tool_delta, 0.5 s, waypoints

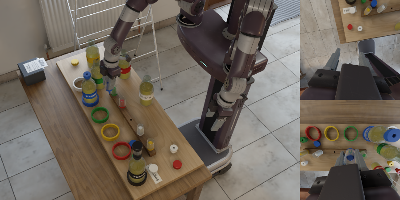R -150 1242 1118, -13 98 -12, -66 1 75, 33. L 294 1142 843, -20 98 -3, -17 -1 99, 60. Base. Camera 1478, 3 77 64, 100 -4 0

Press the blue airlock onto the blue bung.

R541596439497499516490 L501500500500500500499 B500500500
